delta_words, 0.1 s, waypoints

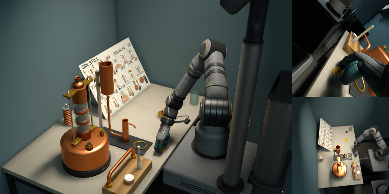R 73 1088 1315, 0 100 0, -59 0 -81, 22, tips 13 21 104, 18 56 105, 3 54 106. Base. Camera 1841, 0 53 85, 100 0 0

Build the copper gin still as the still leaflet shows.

R left 1 tipaway 0 close 15t501510498i500493498m500495498 B499501500
